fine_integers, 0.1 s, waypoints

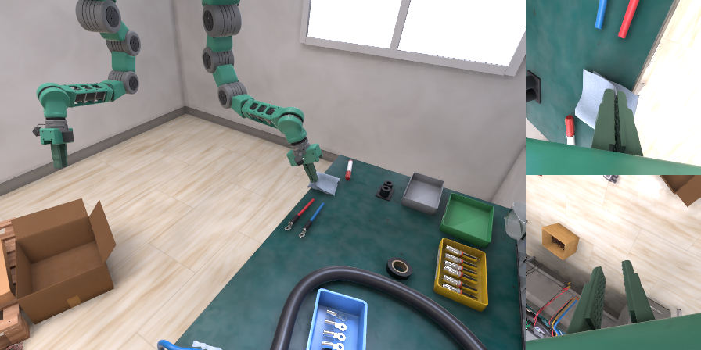R 417 -300 834, 42 2 -91, -91 -5 -42, 24. L 409 604 799, 24 43 -87, -41 -77 -49, 2. Base. Camera 1291 404 1439, -82 1 -57, -1 100 3
41656,-30014,83380,-20341,19174,-4242,2430,40920,60375,79876,-25623,6473,-1738,226,0,0,0

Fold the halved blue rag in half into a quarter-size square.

41635,-30024,83419,-20281,19150,-4205,2491,40426,59869,79376,-23449,7818,-2898,0,31,17,3
